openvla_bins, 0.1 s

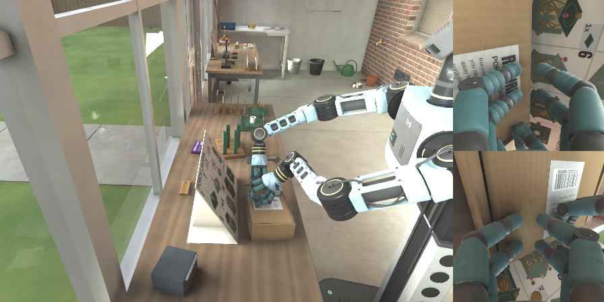R 137 149 1237, -1 100 -9, 10 -9 -99, 14, tips 19 -14 131, 19 17 131, -19 16 131, -19 -15 131. L 110 189 1165, -67 66 34, -74 -55 -39, 15, tips 18 16 131, 19 -15 131, -19 -15 131, -19 16 131. Base. Camera 864, 2 -86 -51

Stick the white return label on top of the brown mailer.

128 128 128 128 128 128 46 128 128 128 128 128 128 128 128 128 128 128 128 137 128 129 128 128 128 37 128 128 128 128 128 128 128 128 128 128 128 128 128 128 128
